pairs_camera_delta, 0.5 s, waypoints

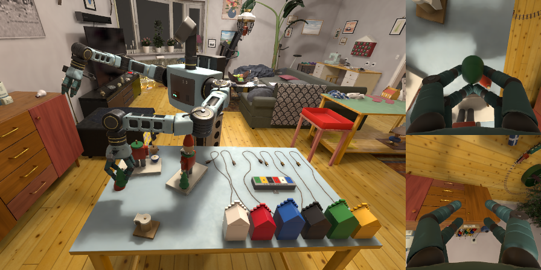R -698 -223 943, -43 88 20, 34 37 -87, 40, tips 18 -28 131, 19 28 131, -19 27 131, -19 -27 131. L -315 155 705, -4 94 34, -100 0 -10, 24, tips 18 19 130, 19 -22 131, -19 -6 126, -19 6 126. Base. Camera 607, 5 -87 -49

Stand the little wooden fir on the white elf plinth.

R: position x=+0 y=-1 z=+1 rotation rx=-0.1 ry=+0.0 rz=+0.0 grip=-1 thumb thumb_x=+0 thumb_y=+0 thumb_z=+0 index index_x=+0 index_y=+0 index_z=+0 middle middle_x=+0 middle_y=+0 middle_z=+0 ring ring_x=+0 ring_y=+1 ring_z=+0 | L: position x=+0 y=-1 z=+0 rotation rx=-0.1 ry=+0.0 rz=+0.0 grip=-15 thumb thumb_x=+0 thumb_y=-13 thumb_z=-5 index index_x=+0 index_y=+24 index_z=-10 middle middle_x=+0 middle_y=+6 middle_z=-3 ring ring_x=+0 ring_y=-5 ring_z=-3 | base forward=+5 left=-44 turn_left=+0.1
